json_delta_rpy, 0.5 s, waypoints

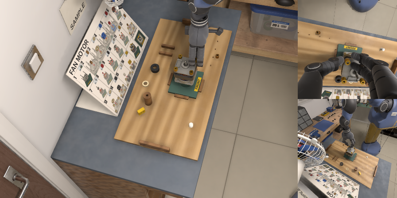R 480 -738 160, 8 11 -99, 53 83 14, 18, tips 0 -21 176, 15 19 178, -15 20 178. Base. Camera 862 11 1330, -11 -49 -87, -92 37 -10

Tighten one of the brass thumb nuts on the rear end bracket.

{"arm": {"position": {"x": 1.0, "y": -5.6, "z": 2.8}, "rotation": {"roll": 0.2, "pitch": 0.2, "yaw": 38.7}, "grip": 0.11, "thumb": {"thumb_x": 0.0, "thumb_y": 0.1, "thumb_z": 0.1}, "index": {"index_x": 0.0, "index_y": -0.5, "index_z": 0.0}, "middle": {"middle_x": 0.0, "middle_y": 0.5, "middle_z": 0.0}}}
